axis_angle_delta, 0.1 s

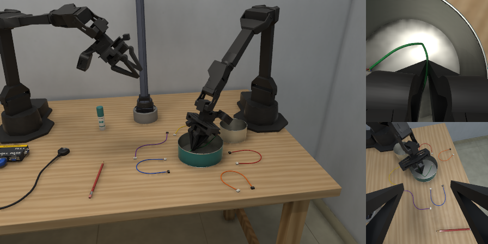R 293 -1 297, 6 66 -75, 100 -9 1, 66. L 270 173 16, 16 -28 -95, -91 -41 -3, 1. Camera 1145 66 566, -89 7 -46, 8 100 0

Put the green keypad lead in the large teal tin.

right position: 0.0 0.0 0.0; rotation: 0.74 -0.49 -0.46 0.1
left position: 0.0 0.0 0.0; gripper: 0.0
